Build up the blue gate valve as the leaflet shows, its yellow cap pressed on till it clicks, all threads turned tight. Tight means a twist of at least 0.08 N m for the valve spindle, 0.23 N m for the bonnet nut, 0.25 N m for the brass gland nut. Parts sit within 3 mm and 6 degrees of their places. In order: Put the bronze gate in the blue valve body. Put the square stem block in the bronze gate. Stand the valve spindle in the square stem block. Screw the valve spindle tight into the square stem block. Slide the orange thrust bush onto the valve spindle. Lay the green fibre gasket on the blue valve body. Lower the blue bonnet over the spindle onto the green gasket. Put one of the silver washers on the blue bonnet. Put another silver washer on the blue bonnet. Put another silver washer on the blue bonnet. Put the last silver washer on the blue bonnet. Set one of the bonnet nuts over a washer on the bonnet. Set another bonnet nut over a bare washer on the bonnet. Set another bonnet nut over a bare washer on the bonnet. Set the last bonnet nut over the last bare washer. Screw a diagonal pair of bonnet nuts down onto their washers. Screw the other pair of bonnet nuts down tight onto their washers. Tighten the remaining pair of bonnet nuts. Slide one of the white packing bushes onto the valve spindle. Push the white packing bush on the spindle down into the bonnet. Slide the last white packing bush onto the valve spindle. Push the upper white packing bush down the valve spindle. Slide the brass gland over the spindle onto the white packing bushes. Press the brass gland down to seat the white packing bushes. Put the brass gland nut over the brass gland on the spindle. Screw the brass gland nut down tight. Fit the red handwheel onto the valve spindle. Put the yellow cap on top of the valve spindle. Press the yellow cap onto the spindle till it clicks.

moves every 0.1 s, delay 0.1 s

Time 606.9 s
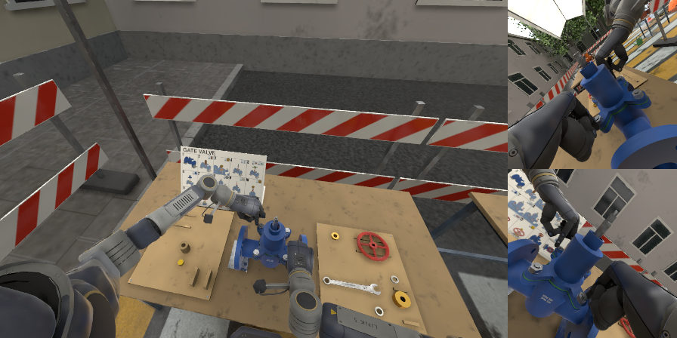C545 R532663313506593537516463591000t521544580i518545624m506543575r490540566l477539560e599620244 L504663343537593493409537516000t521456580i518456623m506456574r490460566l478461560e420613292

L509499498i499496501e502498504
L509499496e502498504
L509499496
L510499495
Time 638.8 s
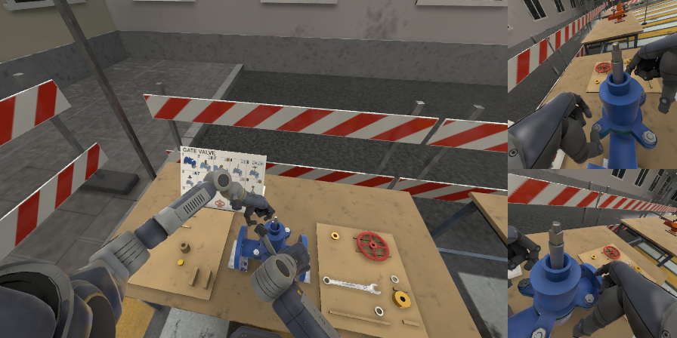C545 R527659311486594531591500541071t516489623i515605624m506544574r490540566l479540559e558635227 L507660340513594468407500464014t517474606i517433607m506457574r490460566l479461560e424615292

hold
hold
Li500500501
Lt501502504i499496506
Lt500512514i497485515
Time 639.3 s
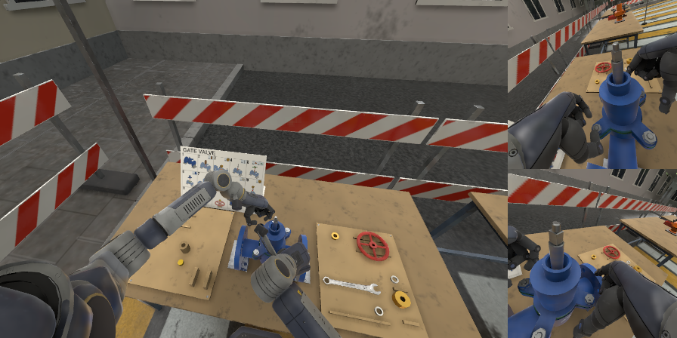C545 R527659311486594531591500541071t515488623i515605624m506544574r490540566l479540559e558635227 L507660340513594468407500464014t517474606i517432608m506457574r490460566l479461560e424615292

Lt499526517i497471516
Lt500533511i499468508
Lt500525504i501480501
Lt498513500i501491499
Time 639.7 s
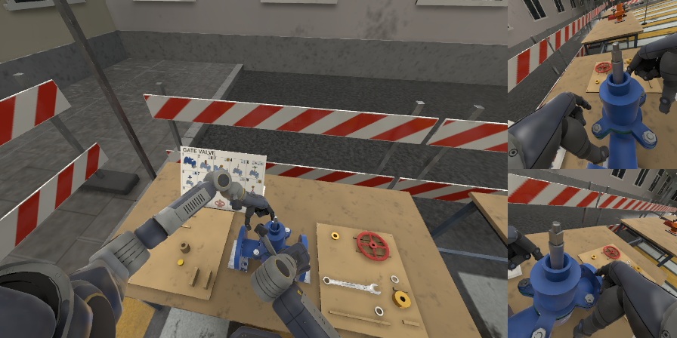C545 R527659311486594531591500541071t515488623i515605624m506544574r490540566l479540559e558635227 L507660340513594468407500464061t517503624i514399625m506457574r490460566l479461560e424615292

Lt498505499
hold
Rt500509501i500496501 Lt499493501i500504501
Rt500517502i500489502 Lt499489501i500512501
Rt500516501i500488501 Lt500486501i500512501
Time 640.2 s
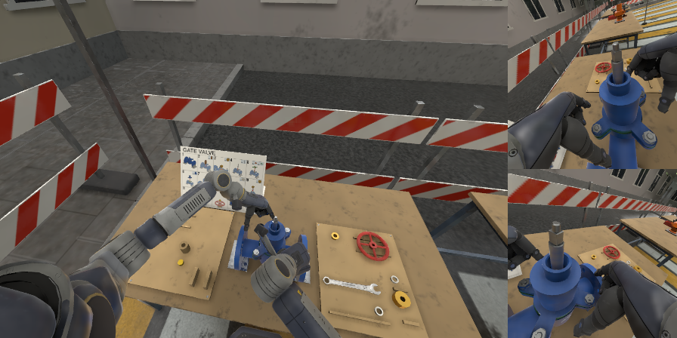C545 R527659311486594531591500541065t515493624i515602625m506544574r490540566l479540559e558635227 L507660340513594468407500464064t515507624i515399625m506457574r490460566l479461560e424615292

Rt500512500i500487500 Lt500489500i500509499
Rt500511500i500489500 Lt500489500i500509500
Rt500513500i500488500 Lt500488500i500511500
Rt500513500i500488500 Lt500488500i500512500
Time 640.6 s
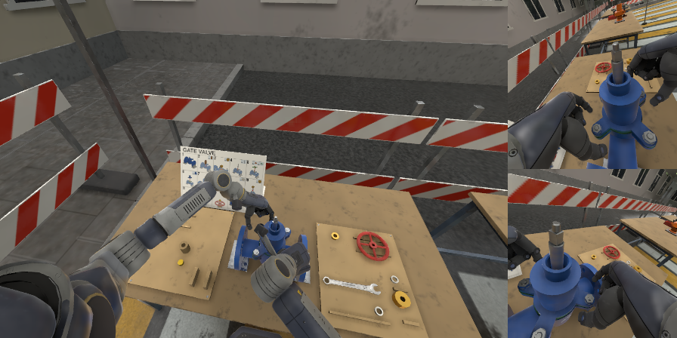C545 R527659311486594531591500541039t515511625i515586625m506544574r490540566l479540559e558635227 L507660340513594468407500464042t515492625i515414626m506457574r490460566l479461560e424615292

Rt500510500i500489500 Lt500490500i500511500
Rt500509500i500488500 Lt500491500i500512500
Rt501511498i501486498m500500499r500500499 Lt500492500i500506500
Rt500500499i500497500m500500501r501500500 Lt500498500i500506500
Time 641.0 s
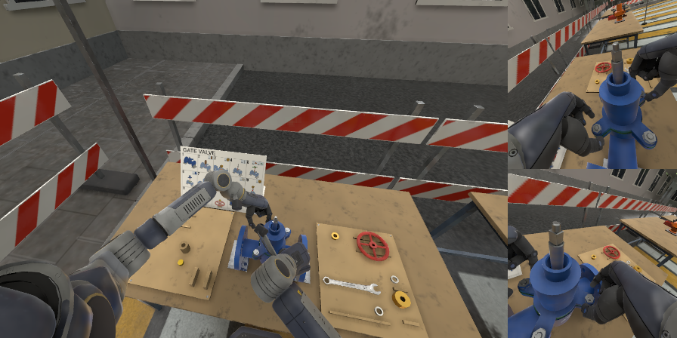C545 R527659311486594531591500541018t515524625i515571626m506544574r490540566l479540559e558635227 L507660340513594468407500464022t515480625i515429626m506457574r490460566l479461560e424615292

Rt501508498i501490498m500500499r500500499 Lt500496500
Rt503525492i504475491m500500497r500500498l500500498 Lt500496499i500507499
Rt500503500i500495499m500501500r499500500l500499500 Lt501485497i502515496m500500497r500499498l500500498
R501499499500499500500t499491503i498511503m500500502r500500501 L500499499t500499500i500499500m500499500r500499500l500501500
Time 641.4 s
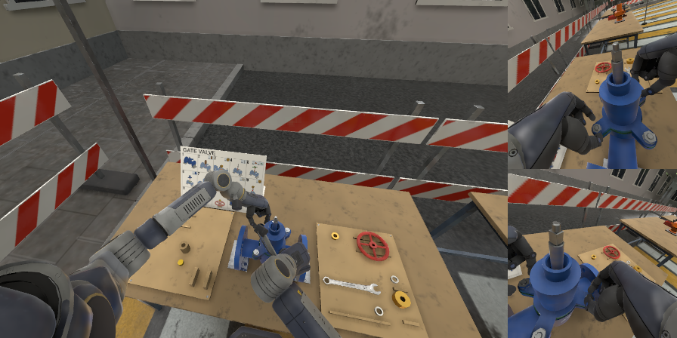C545 R527659311486594531591500541000t517540620i518552621m506544572r490540565l479540558e558635227 L507660340513594468407500464013t515474624i515435625m506457574r490460566l479461560e424615292

R501498498500495500500m500500502 L499497499500495500500m500500501
R501497498500489500500l500500501 L499496499500490500500r500500501l500500501
R502495498500484500500e535495508 L499495499500485500500
R503494498500481500500t500499500e540492507 L499494499500483500500
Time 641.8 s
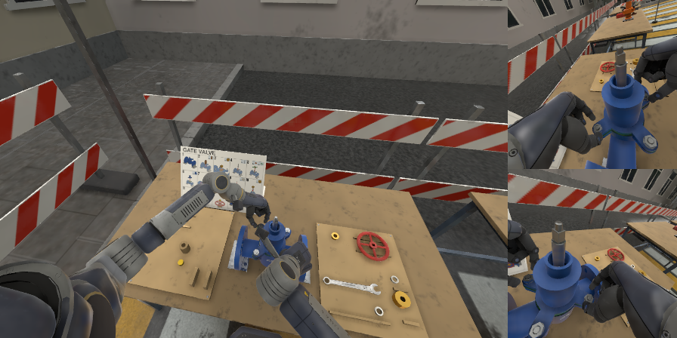C545 R527658311482594529585500552014t515527625i515567625m506544574r490540566l479539559e565635228 L507658340516594469411500454014t515474624i515433626m506457574r490459566l479461560e423616290

R503495497500483500500e536492506 L499494499501484500500
R502496498500487501500e527493504 L499496499500487500500
R501498499500492501500 L499497499500492500500
R500499499500496500500
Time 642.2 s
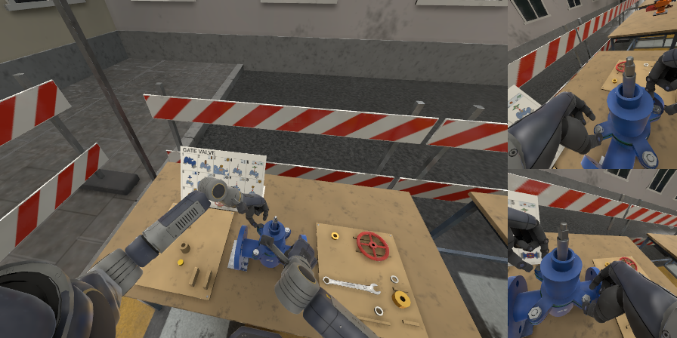C545 R528656310476594524571500570014t515526625i515567625m506544574r490540566l478539560e579631232 L506656341523594474423500436015t515474625i515432626m506457575r490459566l479461560e421620283

R500499499
L500500499500500500500
hold
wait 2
R500505499 L500505499
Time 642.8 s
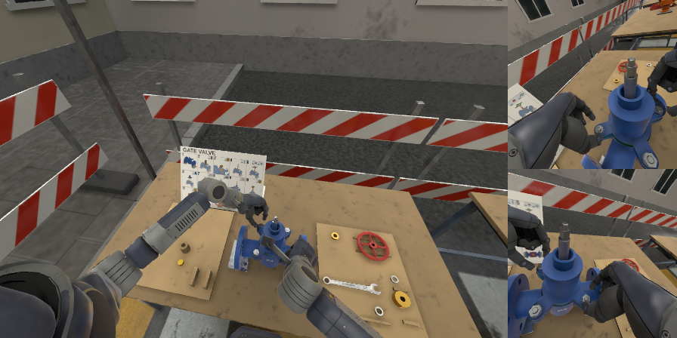C545 R528656310475594523570500572014t515526625i515567626m506544574r490540566l478539560e581631232 L506656341523594474424500435015t515474625i515432626m506457575r490459566l479461560e421620282

R500511499 L500510499
R500512499 L500511499
R501510499 L500510499
R501507499 L500508499
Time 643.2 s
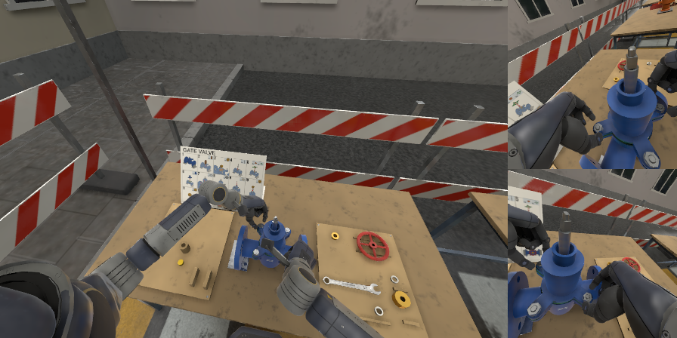C545 R528660310475594523570500572014t515526625i515567626m506544574r490540566l478539560e583630232 L506660341523594474424500435015t515474625i515432626m506457575r490459566l479461560e422621281

R500505499 L500505499
hold
hold
hold
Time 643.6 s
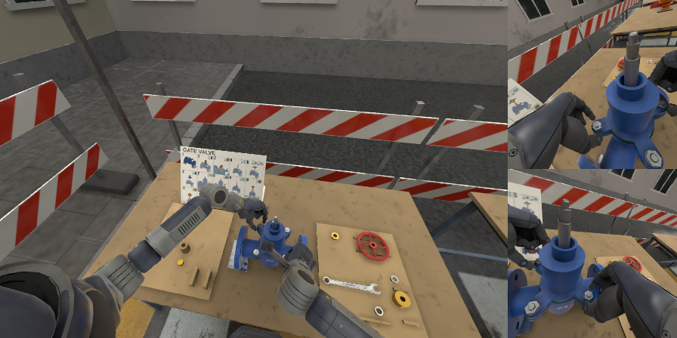C545 R528663310475594524570500572014t515526625i515567626m506544574r490540566l478539560e584630232 L506663341523594474424500435015t515474625i515432626m506457575r490459566l479461560e422622280

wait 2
Rt500506500i500495500 Lt500494500i500505500
hold
Rt500506500i500494500 L500500499t500494500i500506500
Rt500505500i501494500 Lt500495500i500506500
Rt500500499i501494500 Lt500498500i500506500
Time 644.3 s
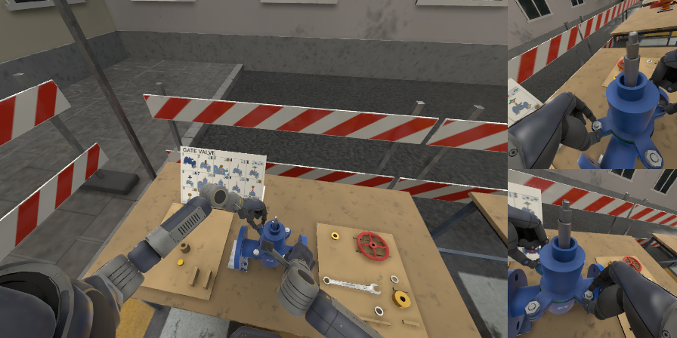C545 R528663310475594523570500572007t515531625i515562626m506544574r490540566l478539560e584630232 L506663341523594474424500435006t515469625i516438626m506457575r490459566l479461560e423622280

Rt500503499i500498499 Lt501490497i502511497m500500499
Rt503524491i504477490m500500498r500500498l501500499 Lt504468485i507532483m500500497r500500498l500500498
Rt506544477i509460475m500500497r500500497l501500497 Lt507451469i511547466r500500497
Rt509555461i510450459m500500497 Lt509447462i513551458m500500497l501500497
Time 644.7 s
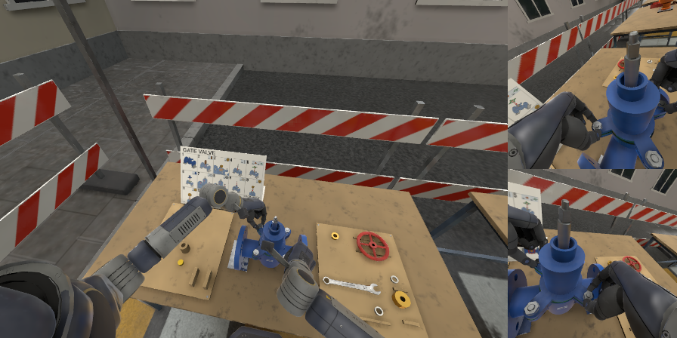C545 R528663310475594523570500572004t515533624i520559625m506544573r490540565l479539559e584630232 L506663341523594474424501435004t515467624i515439626m506456573r490459565l479461559e422622280

Rt509553462m500500497r500500497l501500497 Lt509447462i514552457m500500497r500500497
Ri511451460m500500497r500500497l501501497 Lt509449463i514554456m500500497r500500497l501499498
Rt511549465i512448459m500500497 Lt509452466i514556456m500500497r500500497l501499498
Rt511546467m500500497r500500497l500500498 Lt509454467i514557455m500500497r500500497l500500498
